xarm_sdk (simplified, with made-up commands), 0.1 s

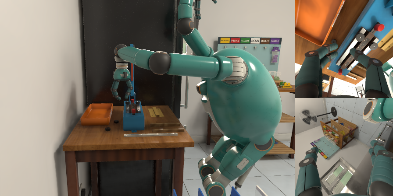R 119 -243 624, -49 -50 -71, 70 26 -66, 126, tips 0 -75 146, 12 74 147, -12 74 147. L 591 107 133, 0 1 -100, -79 -61 -1, 29, tips 0 24 145, 12 -23 146, -12 -23 146. Base. Camera 386 1253 381, 6 -97 -21, -100 -7 1
right.set_servo_cartesian([119.5, -242.6, 624.1, -137.2, 13.2, 122.2])
right.set_gripper_position(850)
right.move_thumb(0.0, -74.9, 145.6)
right.move_index(11.5, 73.6, 146.7)
right.move_middle(-11.5, 73.6, 146.7)
left.set_servo_cartesian([590.5, 107.4, 132.8, -179.7, 0.4, -52.6])
left.set_gripper_position(197)
left.move_thumb(0.0, 23.6, 145.2)
left.move_index(11.5, -22.8, 146.2)
left.move_middle(-11.5, -22.5, 146.3)
base.move(0.0, 0.0, 0.0)

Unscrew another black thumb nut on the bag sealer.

right.set_servo_cartesian([119.4, -242.8, 624.1, -137.2, 13.2, 122.2])
left.set_servo_cartesian([581.0, 89.7, 131.8, -180.1, 0.6, -80.2])
left.set_gripper_position(196)
left.move_thumb(0.0, 23.7, 145.1)
left.move_index(11.5, -22.9, 146.1)
left.move_middle(-11.5, -21.9, 146.2)
